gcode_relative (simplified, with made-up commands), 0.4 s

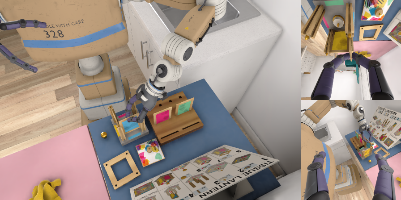R 273 -68 428, 8 82 -56, 94 -25 -23, 126, tips 0 -74 146, 0 74 147. L 438 148 182, 13 -62 -77, 98 22 -1, 0, tips 0 8 145, 0 -7 146. Base. Camera 800 174 872, -51 8 -85, 22 98 -4

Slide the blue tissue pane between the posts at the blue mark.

T2 G91 G1 X-0.2 Y0.0 Z-31.8
